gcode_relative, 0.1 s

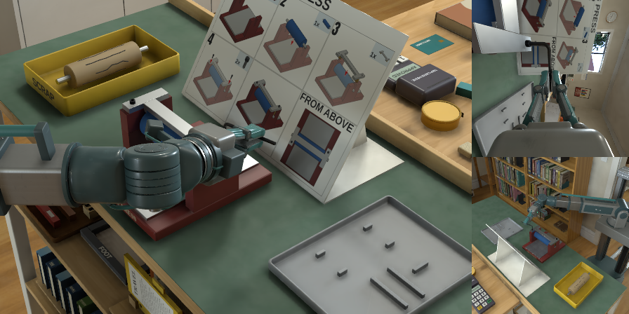R 676 -376 163, 92 25 -29, 28 8 96, 4. Base. Camera 70 -1090 832, 50 62 -60, 78 -62 0

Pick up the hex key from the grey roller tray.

G91 G1 X-3.9 Y0.2 Z0.0 A0.0 B0.0 C-4.1 S0.0
